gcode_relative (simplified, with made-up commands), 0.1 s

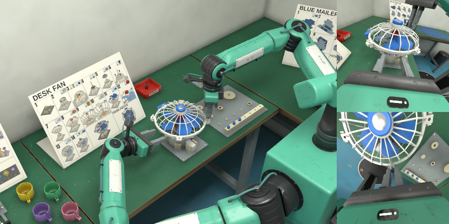R 508 -25 158, 0 0 -100, 69 -73 0, 10. L 588 168 105, -3 -96 -26, -100 3 0, 44. Base. Camera -219 899 1168, 54 -53 -65, -69 -72 1

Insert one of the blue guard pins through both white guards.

T1 G91 G1 X0.0 Y0.0 Z0.0 A0.0 B0.0 C0.0 S0.0
T2 G91 G1 X0.0 Y-5.7 Z-1.3
